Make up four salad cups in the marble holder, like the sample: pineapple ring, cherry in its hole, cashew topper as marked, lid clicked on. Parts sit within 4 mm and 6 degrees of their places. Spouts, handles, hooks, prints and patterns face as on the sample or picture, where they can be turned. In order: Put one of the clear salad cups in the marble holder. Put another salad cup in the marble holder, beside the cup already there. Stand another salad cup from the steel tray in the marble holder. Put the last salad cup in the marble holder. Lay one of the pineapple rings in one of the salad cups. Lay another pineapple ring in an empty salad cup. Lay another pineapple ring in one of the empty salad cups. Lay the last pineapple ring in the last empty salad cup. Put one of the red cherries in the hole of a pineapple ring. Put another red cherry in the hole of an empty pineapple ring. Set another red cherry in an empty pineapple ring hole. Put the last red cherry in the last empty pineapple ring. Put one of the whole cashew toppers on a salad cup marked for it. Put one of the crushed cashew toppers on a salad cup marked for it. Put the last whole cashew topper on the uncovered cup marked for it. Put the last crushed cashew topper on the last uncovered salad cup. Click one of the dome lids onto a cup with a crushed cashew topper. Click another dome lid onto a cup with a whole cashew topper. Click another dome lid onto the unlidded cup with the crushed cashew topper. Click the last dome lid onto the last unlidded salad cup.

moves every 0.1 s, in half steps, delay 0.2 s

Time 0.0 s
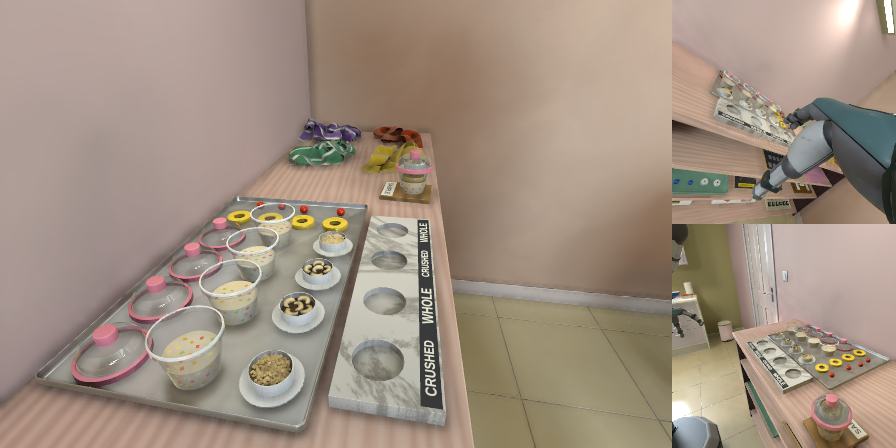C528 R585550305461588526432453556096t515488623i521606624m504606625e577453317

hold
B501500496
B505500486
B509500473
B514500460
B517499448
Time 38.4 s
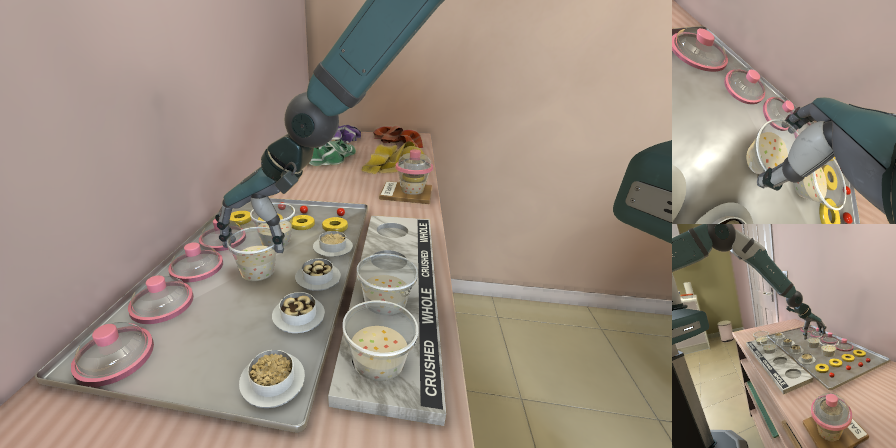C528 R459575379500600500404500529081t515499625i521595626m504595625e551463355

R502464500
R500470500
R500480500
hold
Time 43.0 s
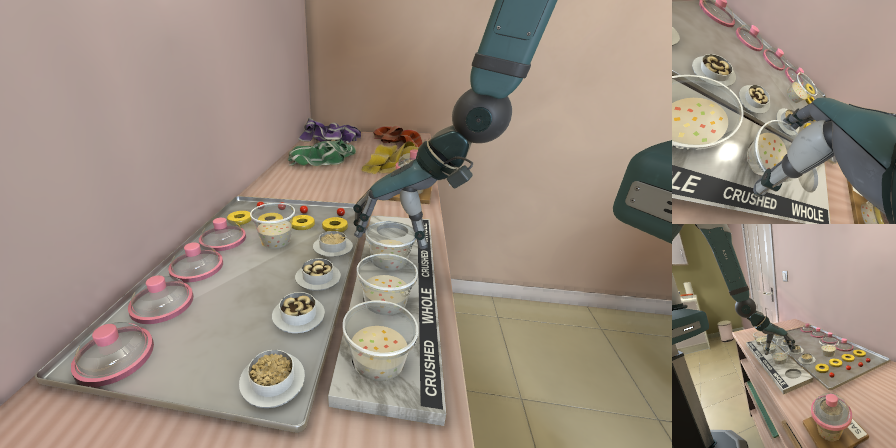C528 R518573380500600500410500543096t515491624i521603625m504603625e572437358

R461460519t500497499i500503499m500503500
R433476533
R412488540
R406498544m500501500
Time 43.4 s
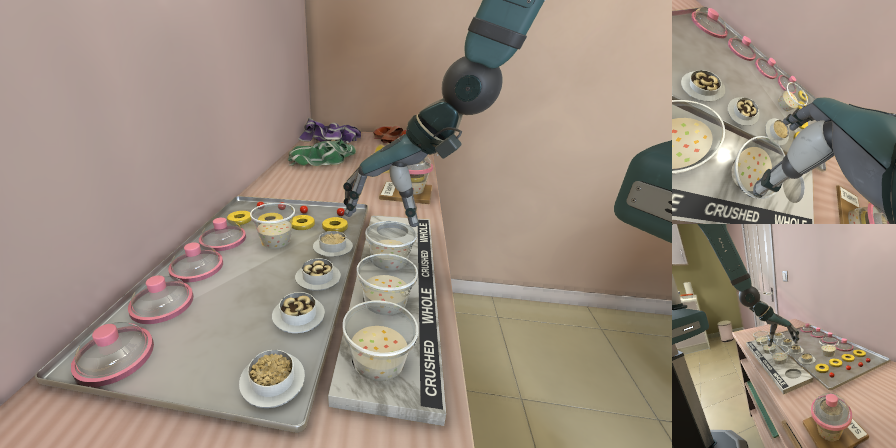C528 R510564384500600500410500543096t515489623i521605624m504605626e575434357

R405500546
R405502546
R407502546
R406502544
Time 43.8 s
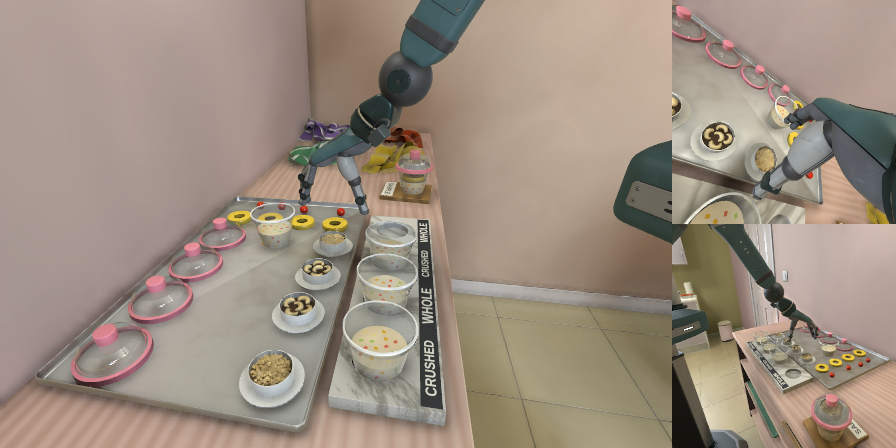C528 R489564394500600500410501543096t515488623i521606624m504606626e567443361

R410502543
R420506539
R438510530
R462510517
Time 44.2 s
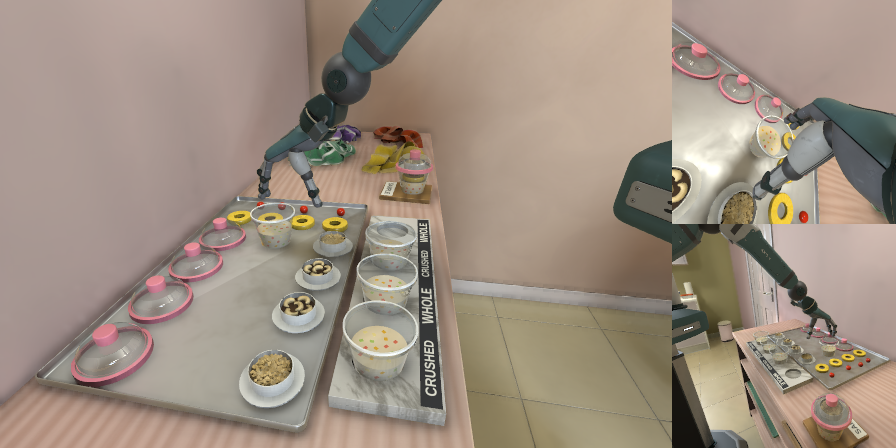C528 R469565403501600500410501543096t515488623i521606624m504606626e558456365

R483508507
R494506503
hold
hold
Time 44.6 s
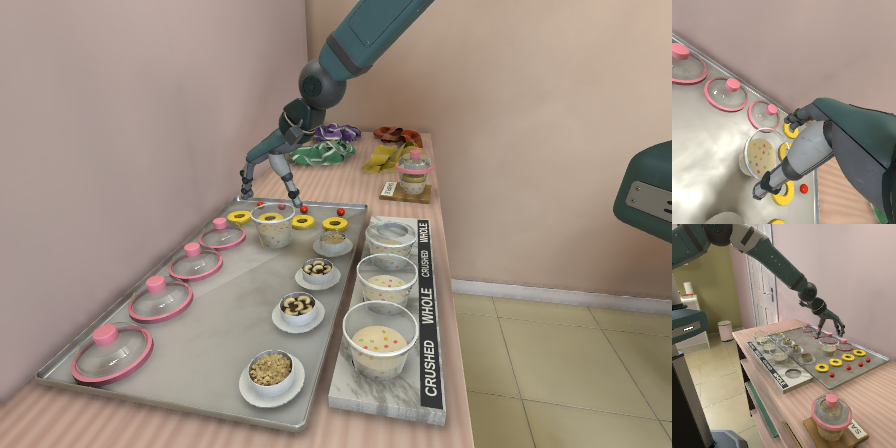C528 R464567406500600500410500543096t515488623i521606624m504606626e555462366

hold
R500512500
R500526500
R500528502
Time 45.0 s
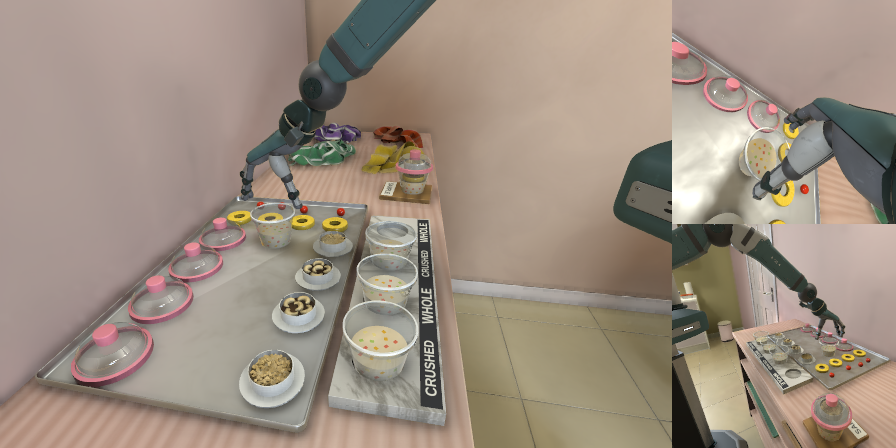C528 R464568406500600500410500543096t515488623i521606624m504606626e555463366

R502526500
R502524500
R500520500
R500512500
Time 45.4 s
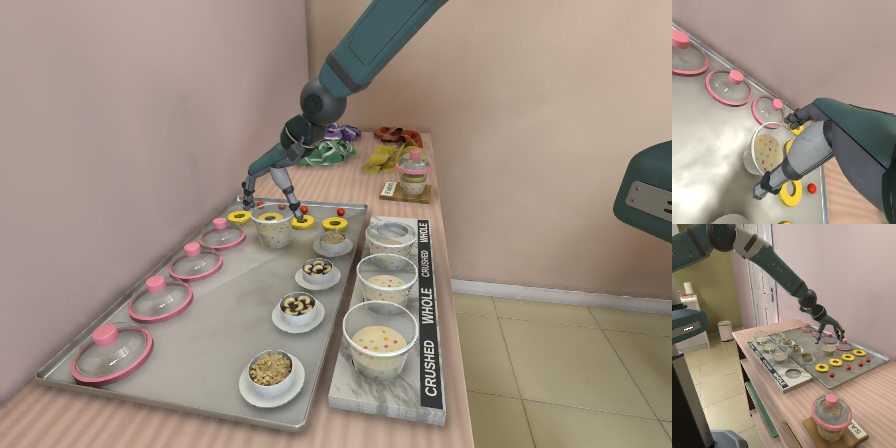C528 R464574406500600500410500543096t515488623i521606624m504606626e554466367

R500504500
hold
Rt500510501i500495501m500494499
Rt500516501i500488501m500488500
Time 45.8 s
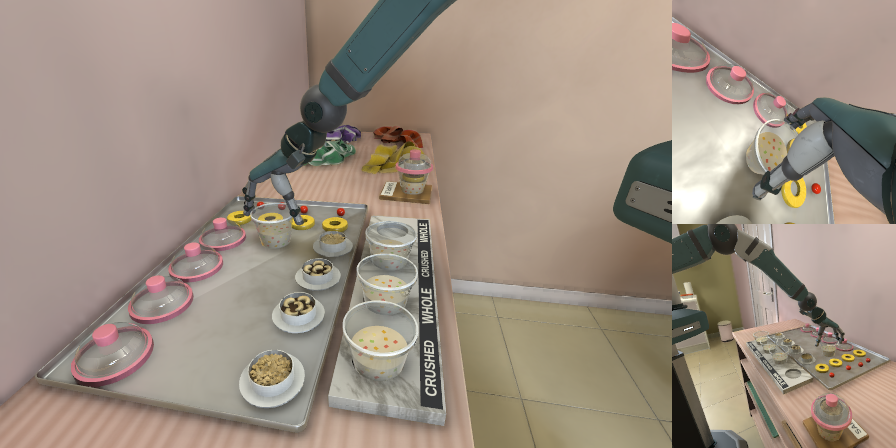C528 R464576406500600500410500543096t515488623i521606624m504606626e553467367

Rt500515501i500486501m500488500
Rt500505500i500489500m500488500
Rt500504501i500500501m500501500
Rt500510501i500500501m500502500
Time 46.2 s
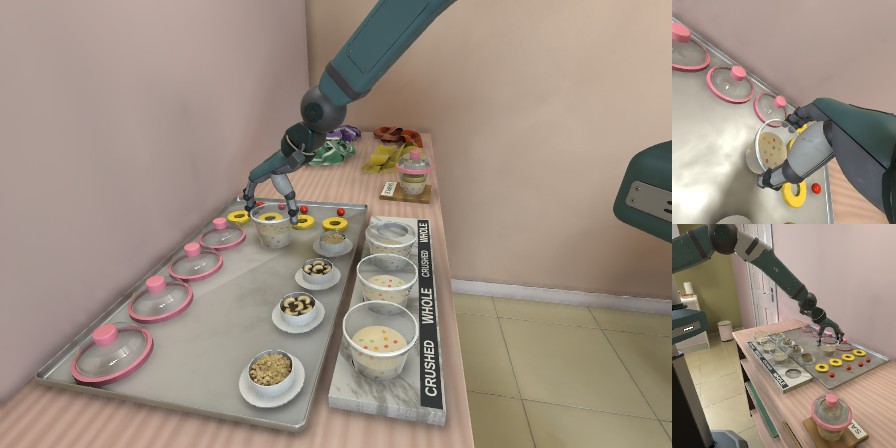C528 R464576406500600500410500543081t515498624i521595625m504595625e553467367

Rt500515501i500497501m500501500
R500490500t500511501i499493501m500497500
R500482500t501510501i499491501m500495500
R502472500
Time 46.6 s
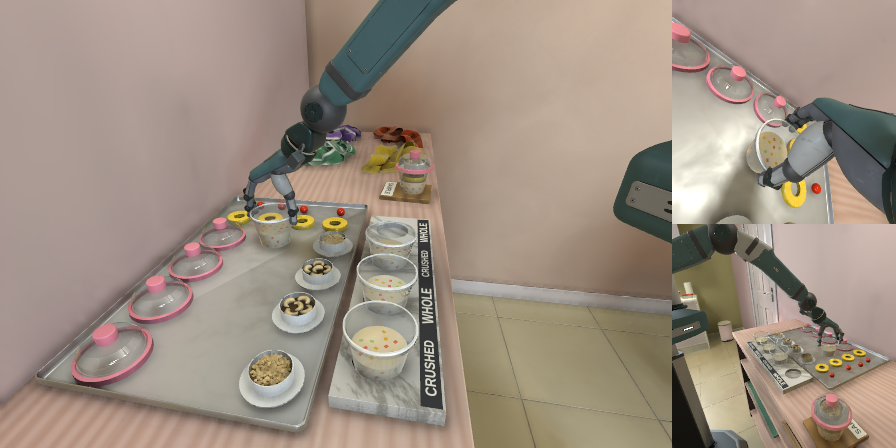C528 R464575406500600500410500543082t515501624i521598626m504598625e553467367

R502466500i500493501
R500466502
R500474500
R500486500
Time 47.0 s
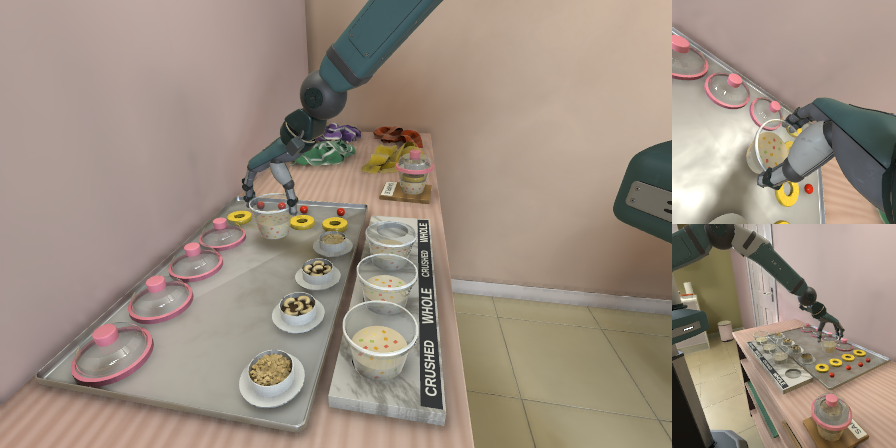C528 R464569406500600500410500543081t515500625i521596626m504597625e555463366

hold
hold
hold
hold
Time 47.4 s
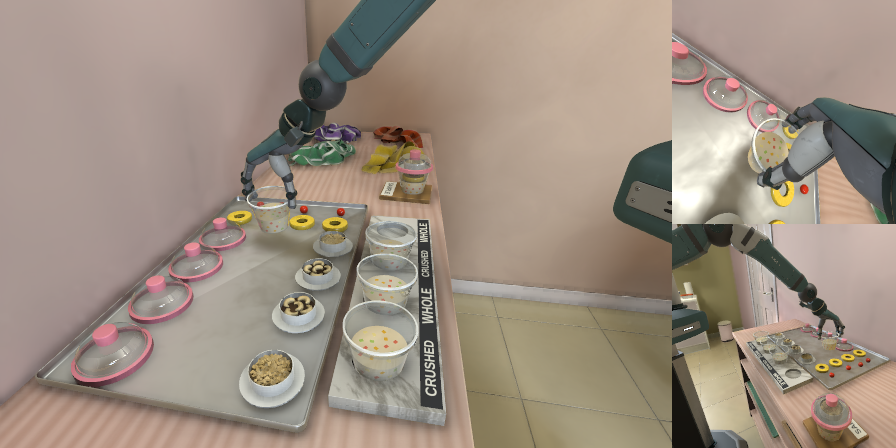C528 R464567406500600500410500543080t515501625i521597626m504595625e555462366

hold
R502480500
R508462501t500511500i499492501m501499500
R531456501500502500500
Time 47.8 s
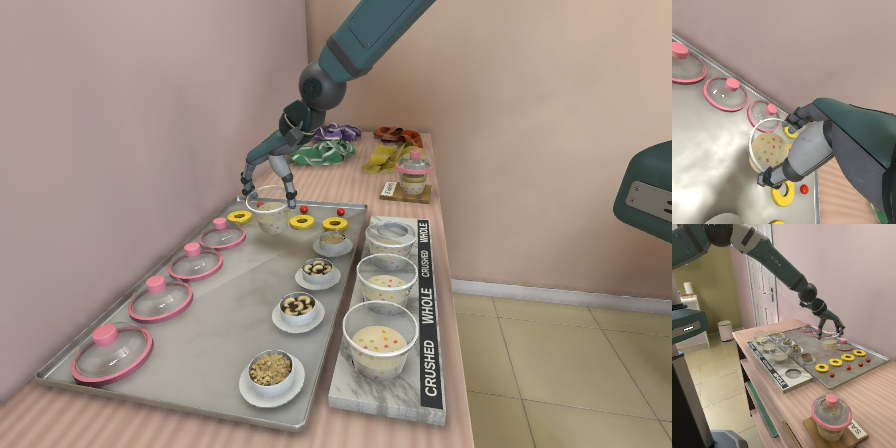C528 R464566406500600500410500543080t515501625i521597625m504595625e556461366

R557460502500506500500
R574470503496512503500
R580480504492518503500
R588488504492520503500
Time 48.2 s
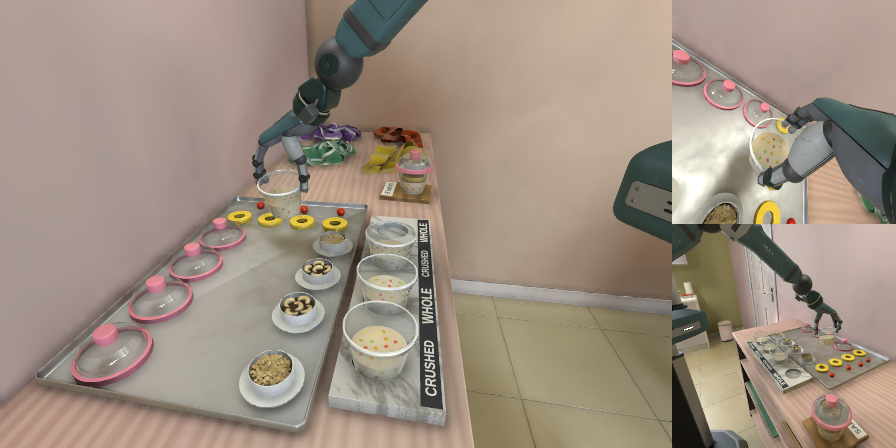C528 R475558406498600499412499548080t515501624i521597625m504595625e563449365

R595490507492520503500
R597488507494520503500
R596488505494518503500
R596490505494520501500
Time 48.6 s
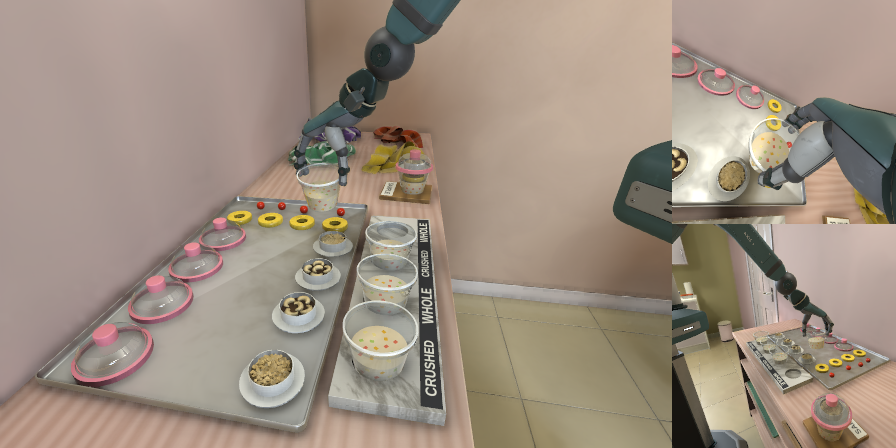C528 R494555407494600494420499560080t515501624i521597625m504595625e574438364

R595490507494520503500
R591494506494522503500
R582500505494522503500
R566514504496516503500
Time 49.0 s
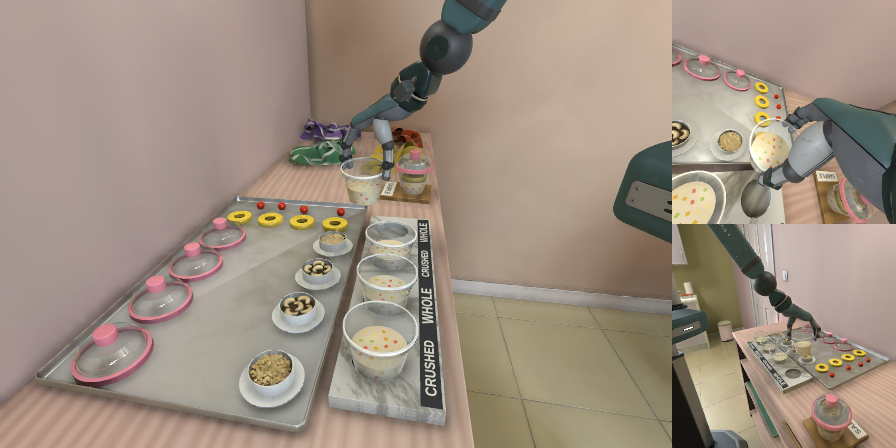C528 R515553407490599491431499572080t515501624i521597625m504595625e584430363

R547530504498510500500
R525546504
R509558502
R502560502
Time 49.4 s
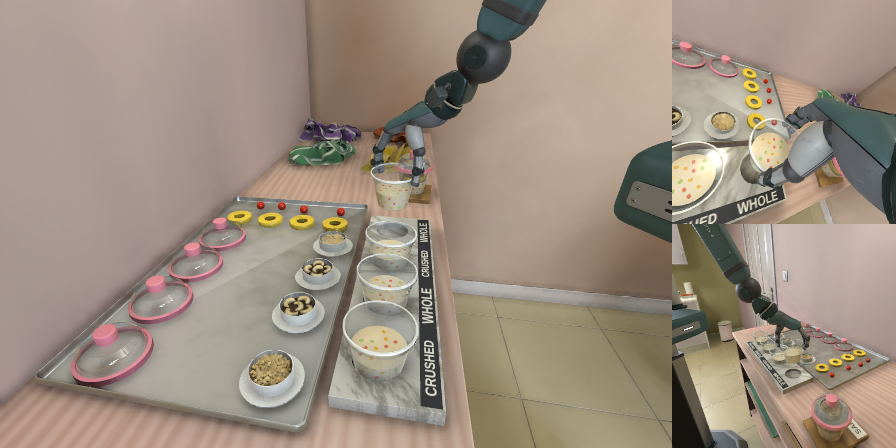C528 R525559408488599490437500578080t515501624i521597625m504595625e586431365

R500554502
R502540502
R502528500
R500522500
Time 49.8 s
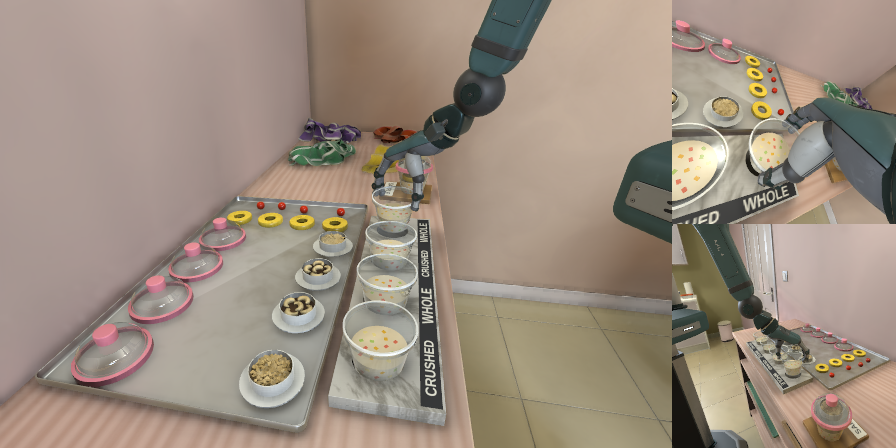C528 R525571408488599490437500578080t515501624i521597625m504595625e579438371

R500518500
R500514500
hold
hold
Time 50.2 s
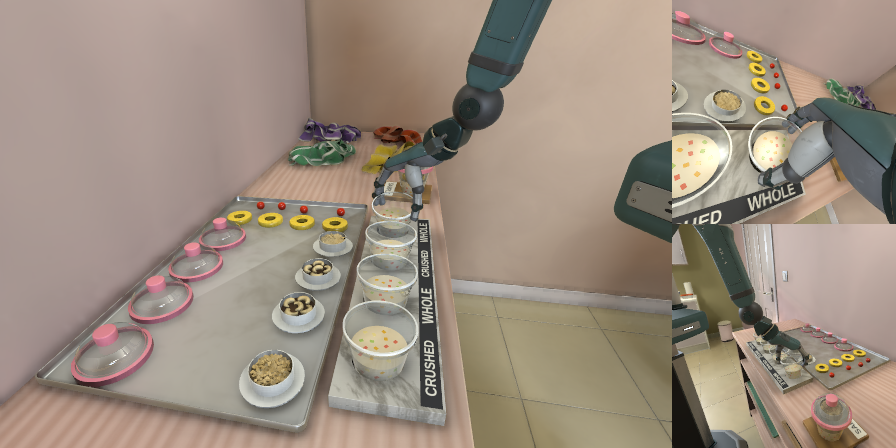C528 R525575408488599491437500578079t515501624i521596625m505594625e577441373

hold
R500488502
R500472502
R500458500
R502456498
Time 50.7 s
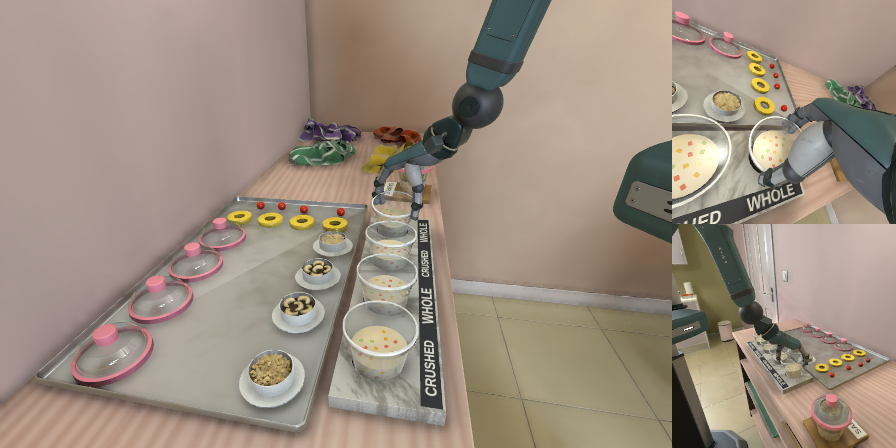C528 R525572408488599491437500578079t515501624i521596625m505594625e578439371

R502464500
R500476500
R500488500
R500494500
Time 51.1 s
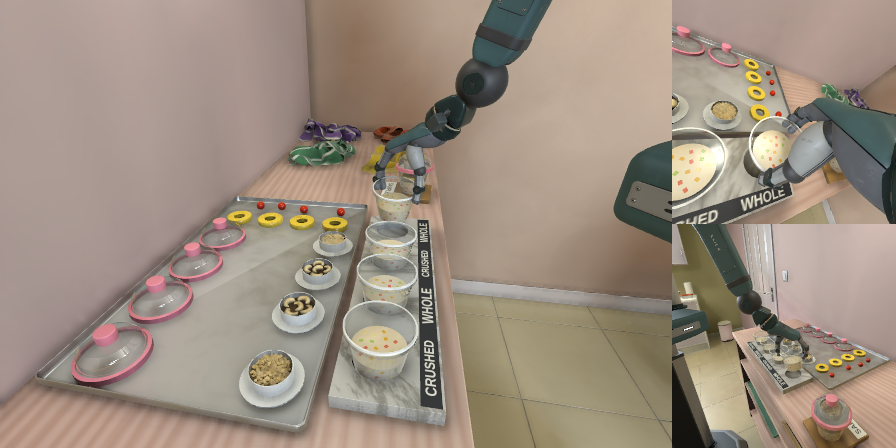C528 R525564408488599491437500578079t515501624i521596625m505594625e583434368

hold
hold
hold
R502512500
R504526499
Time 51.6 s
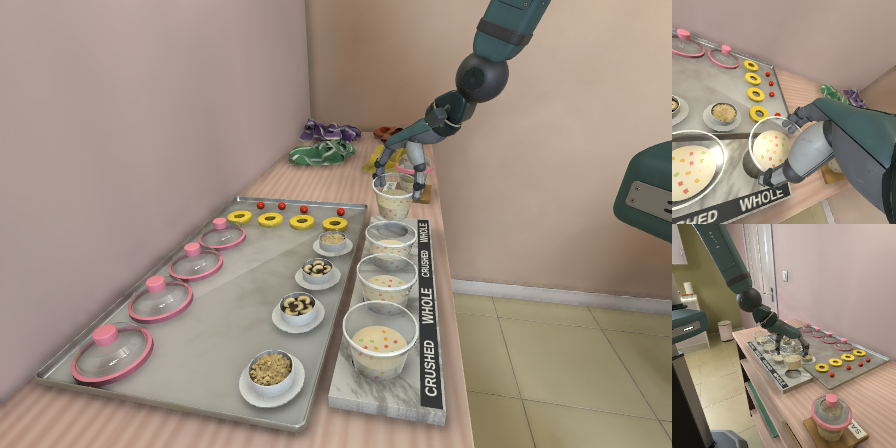C528 R525564408488599490437500578079t515501624i521596625m505594625e583434368

R504532501
R502530502
R504526499
R502520500
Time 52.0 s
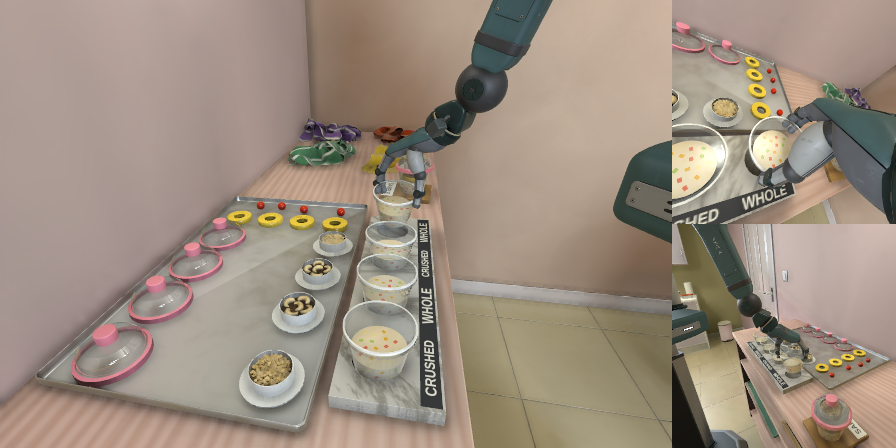C528 R526569408488599491437500578079t515501624i521596625m505594625e580438371

R500516500
R500514500
R500510500
hold
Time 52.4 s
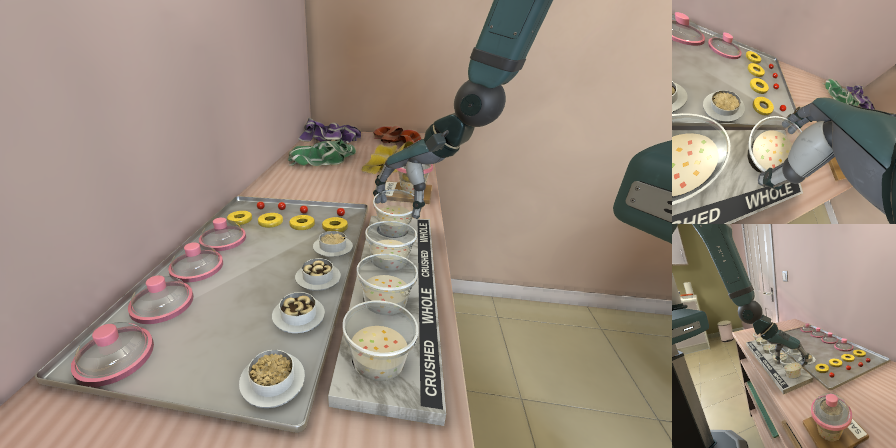C528 R526574408488599490437500578079t515501624i521596625m505594625e577440373

hold
R502486502
R502470502
R500458500
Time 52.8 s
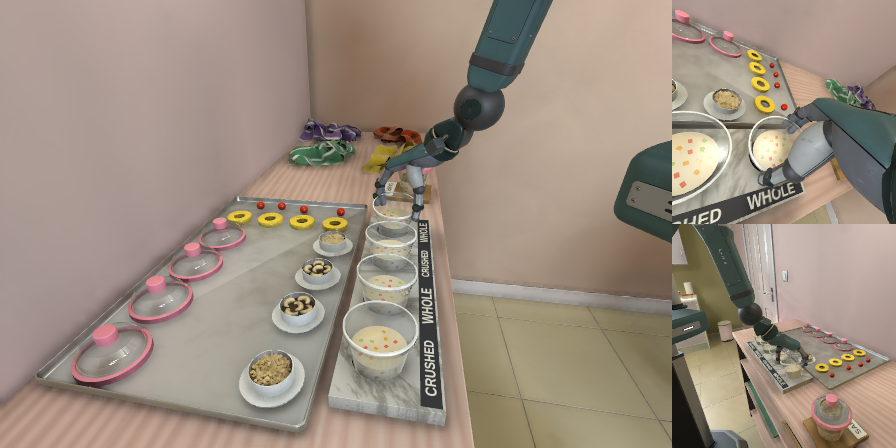C528 R526574408488599491437500578079t515501624i521597625m505594625e578440372

R502456500
R500464500500500500500
R500476500
R500488500
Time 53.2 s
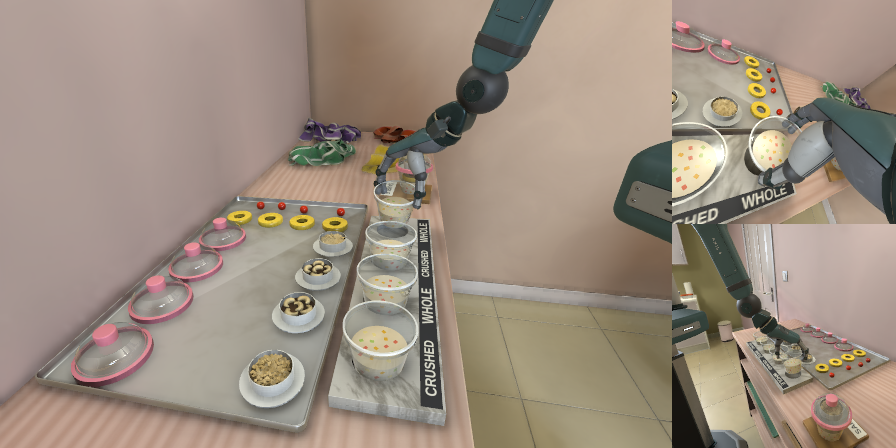C528 R526566408488599491437500578079t515501624i521597625m505594625e583434368

R500494500
hold
hold
hold
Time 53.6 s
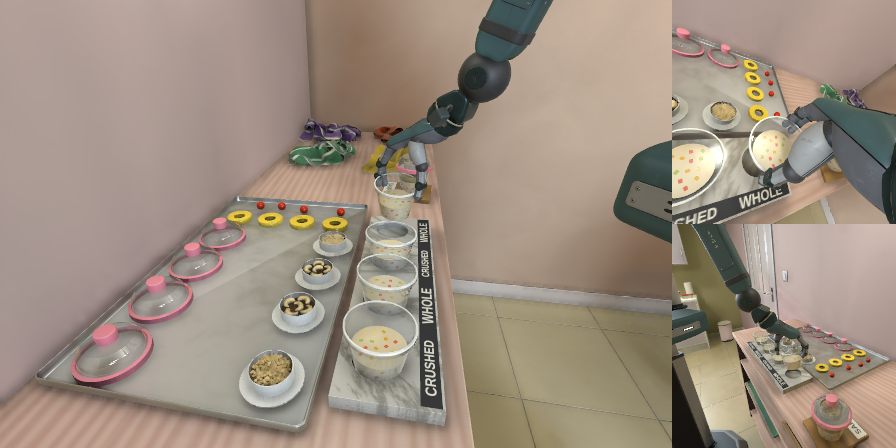C528 R526563408488599491437500578079t515501624i521597625m505594625e584433367

R498506498498500498500
R494516499495500495500
R492520499492498491500
R491522498492498491500
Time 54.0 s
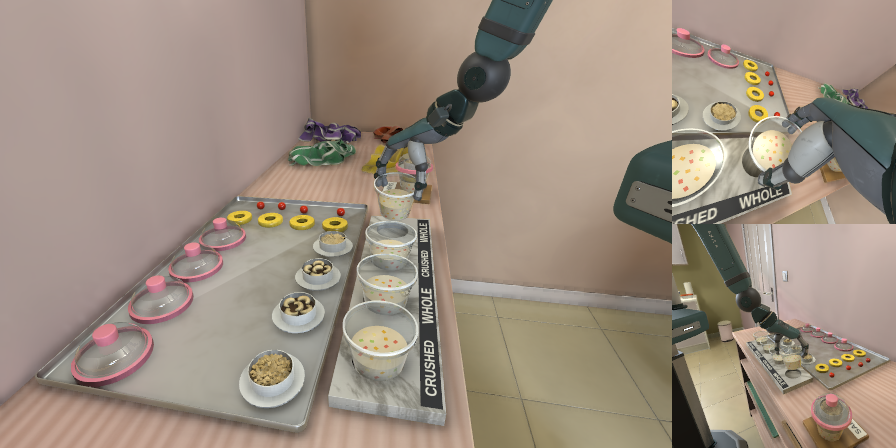C528 R526564408489599489437501578079t515501624i521597625m505594625e582434368

R493522497495498493500
R495522497497498494500
R496522499
R500522500
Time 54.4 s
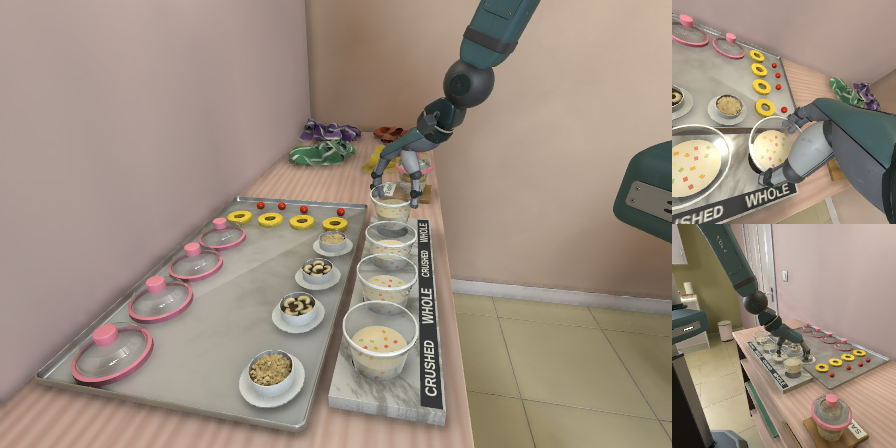C528 R524570407496599485437509577079t515501624i521597625m505594625e579438370

R503518504500502500500
R505516505
R507512507500502500500
R508506509500502500500
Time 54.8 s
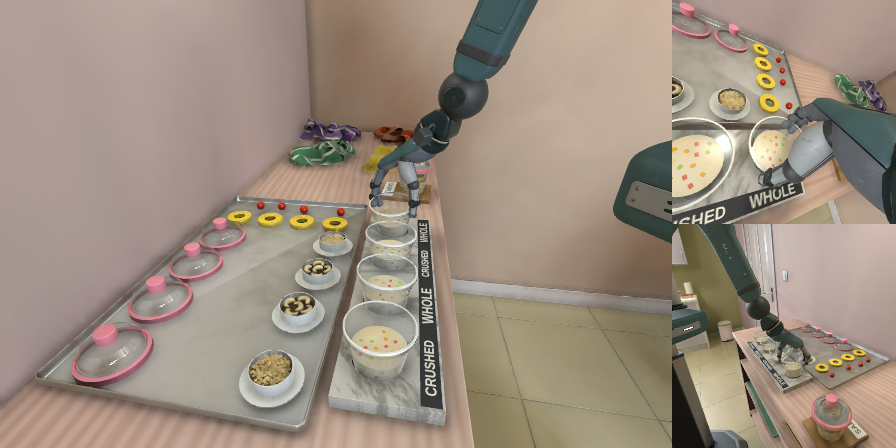C528 R524574407496599484437510577079t515501624i521597625m505594625e577441372

R505504507500502500500
hold
hold
hold
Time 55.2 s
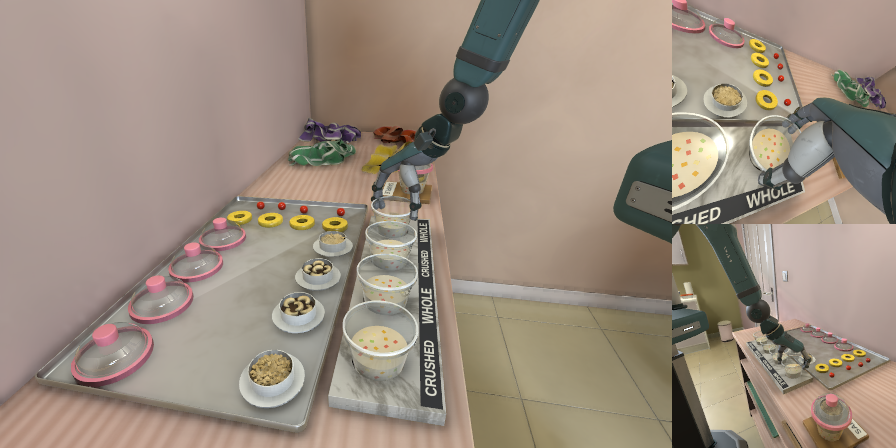C528 R525576409496599484438510578079t515501624i521597625m505594625e577441373

Rt500505501i500496501
Rt500499500i500499500
Rt500498500i500502500m500502500
Rt500496500i500504500m500505500
Rt501490499i500508499m500511500
Rt501488499i500507499m500510500
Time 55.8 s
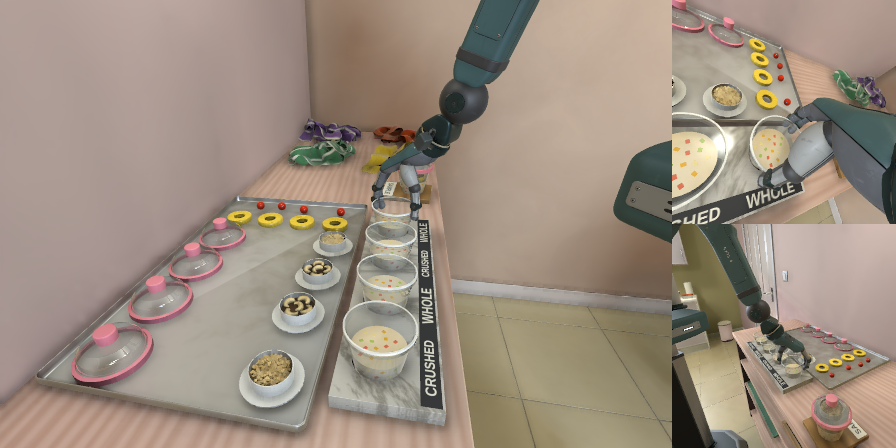C528 R525576409496599484438510578083t514499624i521599625m505595625e577441373

Rt500492499i500503499
hold
hold
hold
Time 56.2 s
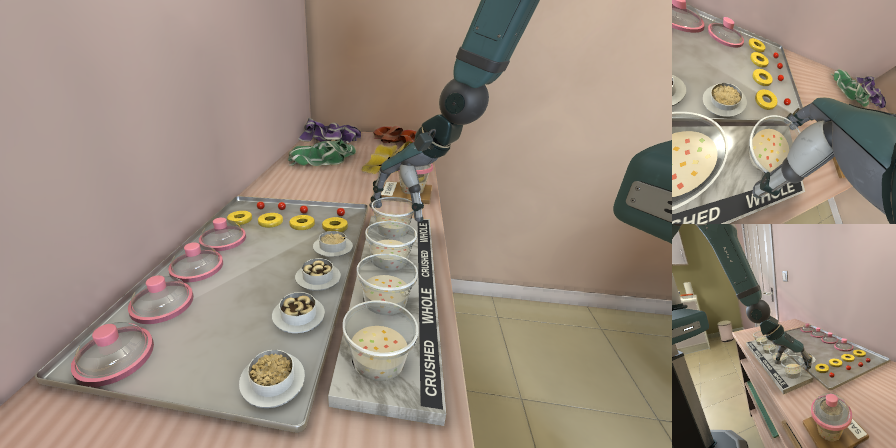C528 R525576409496599484438510578096t515487623i521604625m505606625e577441373

Rt500501500i500503499
Ri500504499
hold
Ri500501500
hold
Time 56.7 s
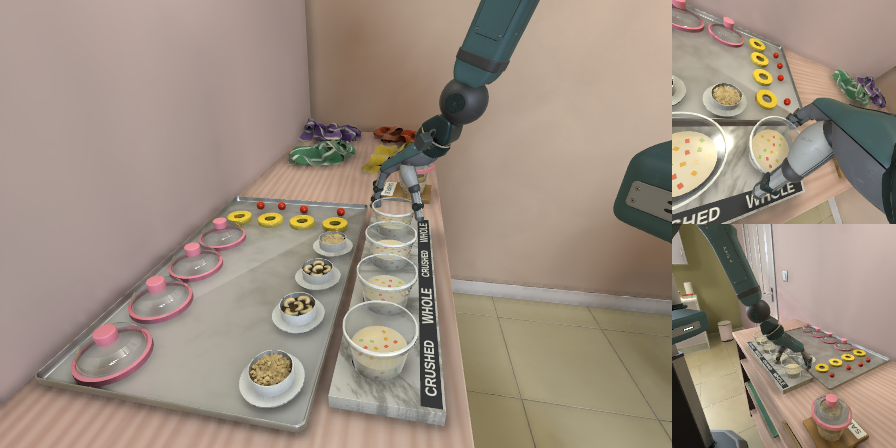C528 R525576409496599484438510578096t515488623i521607624m505606625e577441373

hold
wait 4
R500494500
R500484500
R502470500
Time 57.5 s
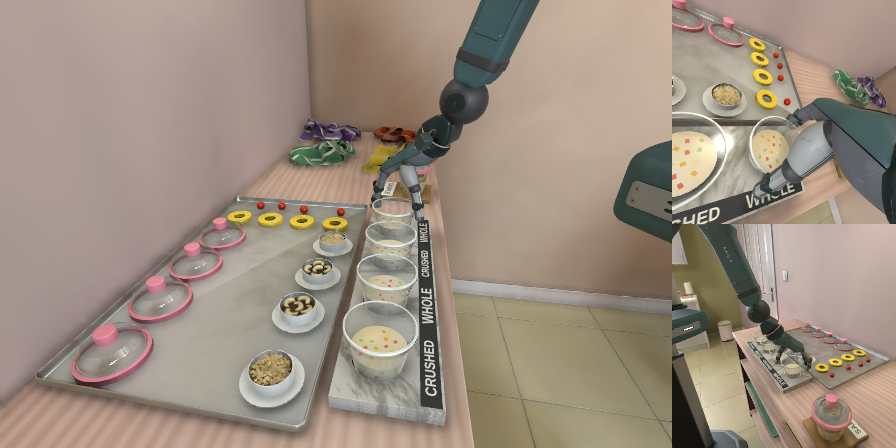C528 R525576409496599484438510578096t515488623i521605625m505606625e577441373

R502456500
R500456500
R500466500
R500480500
